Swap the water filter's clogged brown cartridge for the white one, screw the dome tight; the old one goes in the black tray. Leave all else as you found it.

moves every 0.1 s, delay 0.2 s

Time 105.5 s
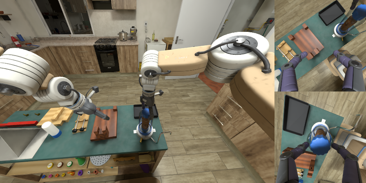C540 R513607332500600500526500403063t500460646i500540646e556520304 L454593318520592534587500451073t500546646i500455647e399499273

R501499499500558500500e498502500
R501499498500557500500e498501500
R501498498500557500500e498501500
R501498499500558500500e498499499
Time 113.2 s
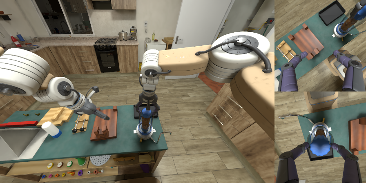C540 R513607332500600500402500521063t500460645i500540646e557520304 L454593318520592534587500451073t500546646i500455647e399499273

hold
hold
R501498498t500505500i500495500
R501498498501499500500
R500498498501498500500i500495500
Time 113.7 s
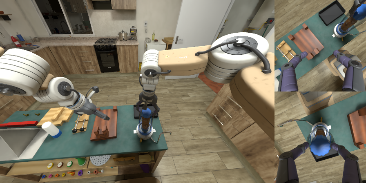C540 R513607332500600500406500533063t500460645i500540646e557520304 L454593318520592534587500451073t500546646i500455647e399499273

R500498498500498500500t500504500i500495500
R501498499500498500500t500504500i500495500
R501499499500498500500t500504500i500495500
R501499499500498500500t500500501i500500501
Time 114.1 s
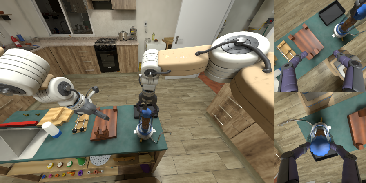C540 R513607332500600500405500531052t500466646i500534646e557520304 L454593318520592534587500451073t500546646i500455647e399499273

R501499499500496500500t500515497i500478495
R501499499500483500500t500530490i500458482
R501499498500468500500t500541481i500446468
R501498498500454500500
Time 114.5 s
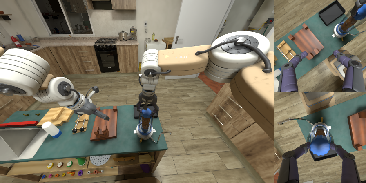C540 R513607332500600500403500526047t500467646i500531647e556520304 L454593318520592534587500451073t500546646i500455647e399499273

R501498499500447500500t500541481i500446468e495488494
R500498498500443500500
R500498498500443500500
R500498498500442500500
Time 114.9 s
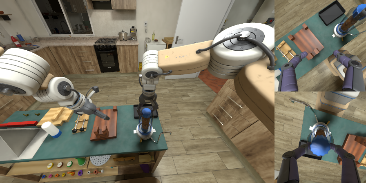C540 R513606332500600500408500461045t500469645i500530646e555516302 L454593318519592534587500451073t500546646i500455647e399499273

R500498498500442500500
R500498498500443500500e496497498
R500498498500442500500
R500498498499443500500e499503501
